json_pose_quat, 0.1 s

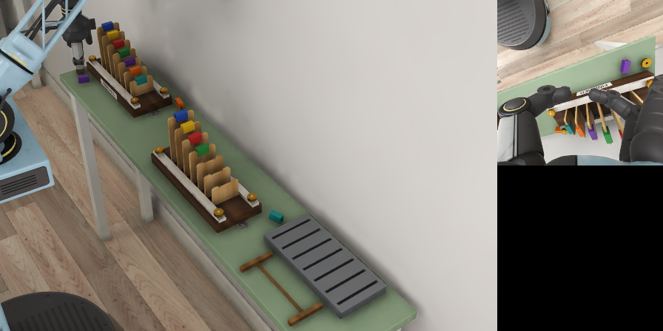R 449 482 151, -1 0 -100, 34 94 -1, 26, tips 0 -26 158, 30 121 160, 0 24 160, -30 124 157. Base. Camera -60 -1420 1284, 40 66 -63, 86 -51 0
{"arm": {"position": [0.449, 0.482, 0.151], "rotation": [0.003, -0.171, -0.985, 0.002], "gripper": 0.026, "thumb": [0.000, -0.026, 0.158], "index": [0.030, 0.121, 0.160], "middle": [0.000, 0.024, 0.160], "ring": [-0.030, 0.124, 0.157]}, "base": [0.000, 0.000, 0.000]}

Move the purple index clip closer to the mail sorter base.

{"arm": {"position": [0.453, 0.529, 0.127], "rotation": [0.002, -0.143, -0.990, -0.001], "index": [0.030, 0.126, 0.156]}}
